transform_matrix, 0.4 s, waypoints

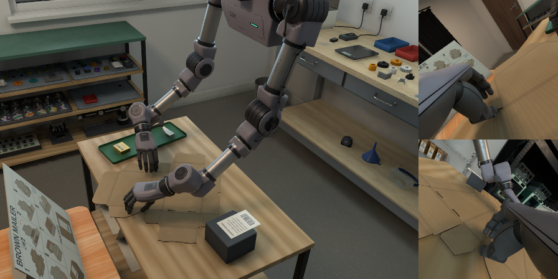R 383 -93 801, 8 33 -94, 22 92 34, 23, tips 16 29 124, 22 66 125, 5 67 125, -13 67 122, -32 68 109. L 518 85 802, 29 -19 -94, -79 51 -34, 24, tips 15 -28 124, 22 -66 125, 5 -66 125, -13 -67 122, -32 -68 109. Base. Camera 865 1061 1742, -45 -71 -54, -86 51 4
right matrix: -0.974 0.215 0.078 0.383 0.229 0.915 0.332 -0.093 0.000 0.341 -0.940 0.801; gripper: 0.023; thumb: 0.016 0.029 0.124; index: 0.022 0.066 0.125; middle: 0.005 0.067 0.125; ring: -0.013 0.067 0.122; little: -0.032 0.068 0.109
left matrix: -0.545 -0.787 0.288 0.518 -0.838 0.512 -0.187 0.085 0.000 -0.343 -0.939 0.802; gripper: 0.024; thumb: 0.015 -0.028 0.124; index: 0.022 -0.066 0.125; middle: 0.005 -0.066 0.125; ring: -0.013 -0.067 0.122; little: -0.032 -0.068 0.109
base: 0.000 0.000 0.000

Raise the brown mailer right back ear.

right matrix: -0.978 0.194 0.070 0.384 0.207 0.919 0.335 -0.101 0.001 0.342 -0.940 0.800; gripper: 0.027; thumb: 0.014 0.024 0.125; index: 0.022 0.067 0.125
left matrix: -0.527 -0.798 0.292 0.470 -0.850 0.496 -0.180 0.100 -0.001 -0.343 -0.939 0.801; gripper: 0.028; thumb: 0.016 -0.023 0.125; index: 0.022 -0.067 0.125
